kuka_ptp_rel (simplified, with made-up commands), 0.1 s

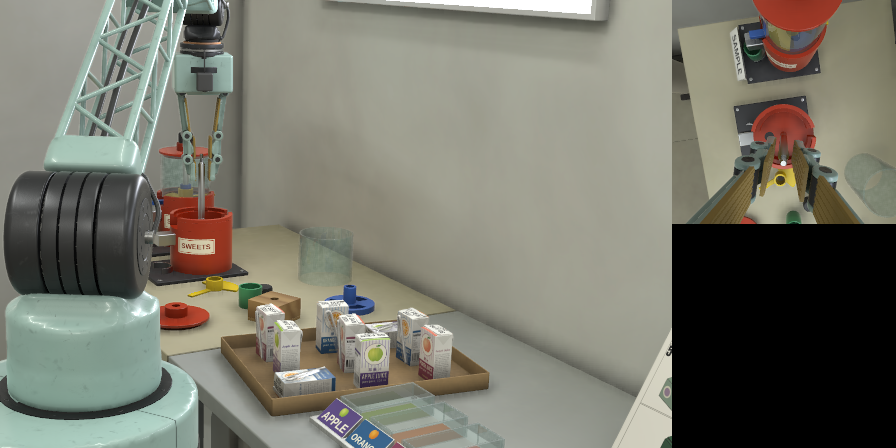R joints -25 57 49 0 73 167, 964 444 221, 0 0 -100, 63 -78 0, 26. Torso joints 157. Base. Camera -869 -736 625, 88 41 -23, 43 -90 3

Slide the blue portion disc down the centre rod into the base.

PTP_REL {A1 0.03, A2 -0.45, A3 -0.75, A4 0.02, A5 1.17, A6 -0.01}
GRIP(48.2)
